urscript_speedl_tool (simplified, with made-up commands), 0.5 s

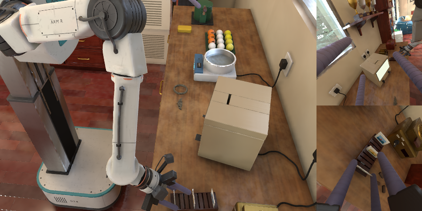R 68 802 380, 67 74 2, 74 -67 2, 59. L 115 372 918, 43 7 -90, -90 12 -42, 116. Camera 867, 0 71 70, 100 0 0

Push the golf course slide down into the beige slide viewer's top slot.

right: speedl(in_tool([-0.001, 0.014, -0.016, 0.00, 0.00, 0.00]), a=5)
right: rq_move(134)
left: speedl(in_tool([0.000, 0.001, 0.001, 0.00, 0.00, 0.00]), a=5)
left: rq_move(0)
